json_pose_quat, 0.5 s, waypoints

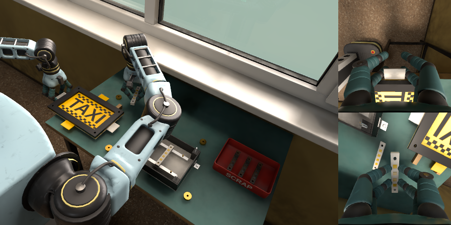R 539 27 94, 1 0 -100, -42 91 0, 10, tips 19 -12 130, 19 14 130, -19 13 130, -19 -13 130. L 395 318 13, 0 0 -100, 100 2 0, 25, tips 19 20 131, 19 -20 131, -19 -21 131, -19 21 131. Base. Camera -11 -420 731, 62 32 -72, 55 -83 10
{"right": {"position": [0.539, 0.027, 0.094], "rotation": [0.004, -0.213, 0.977, -0.001], "gripper": 0.010, "thumb": [0.019, -0.012, 0.130], "index": [0.019, 0.014, 0.130], "middle": [-0.019, 0.013, 0.130], "ring": [-0.019, -0.013, 0.130]}, "left": {"position": [0.395, 0.318, 0.013], "rotation": [0.000, -0.701, -0.713, 0.002], "gripper": 0.025, "thumb": [0.019, 0.020, 0.131], "index": [0.019, -0.020, 0.131], "middle": [-0.019, -0.021, 0.131], "ring": [-0.019, 0.021, 0.131]}, "base": [0.000, 0.000, 0.000]}

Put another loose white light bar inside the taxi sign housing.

{"right": {"position": [0.416, -0.096, 0.086], "rotation": [-0.002, -0.012, 1.000, -0.001], "gripper": 0.000, "thumb": [0.019, 0.003, 0.122], "index": [0.019, -0.010, 0.118], "middle": [-0.019, -0.010, 0.118], "ring": [-0.019, 0.011, 0.117]}, "left": {"position": [0.395, 0.318, 0.014], "rotation": [0.001, -0.701, -0.713, 0.001], "thumb": [0.019, 0.021, 0.131], "index": [0.019, -0.021, 0.131], "middle": [-0.019, -0.017, 0.130], "ring": [-0.019, 0.016, 0.130]}}
